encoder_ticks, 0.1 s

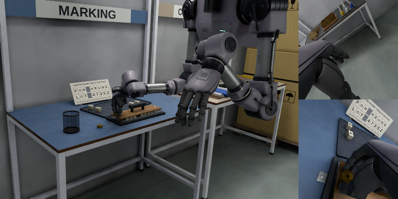R joints -5 -2 95 -39 -86 84, 373 -361 54, -1 0 -100, 12 -99 0, 26, tips 15 26 124, 22 67 125, 5 68 125, -12 43 56, -28 40 51. L joints -4 7 139 -9 -101 23, 380 330 260, 0 0 -100, -91 -42 0, 96, tips 15 12 123, 26 -105 124, 5 -106 125, -16 -106 122, -40 -102 103. Torso joints 509. Base. Camera 812 952 501, -41 -87 -26, -91 41 5
1988,2022,3130,1603,1068,3008,26,15,26,124,22,67,125,5,68,125,-12,43,56,-28,40,51,1999,2129,3632,1941,898,2310,96,15,12,123,26,-105,124,5,-106,125,-16,-106,122,-40,-102,103,509,0,0,2048

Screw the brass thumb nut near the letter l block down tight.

1904,2060,3216,1691,1240,2753,32,15,24,124,22,70,125,5,71,125,-12,42,56,-27,40,51,1999,2127,3631,1939,899,2309,96,15,12,123,26,-105,124,5,-106,125,-16,-106,122,-40,-102,103,509,0,0,2048
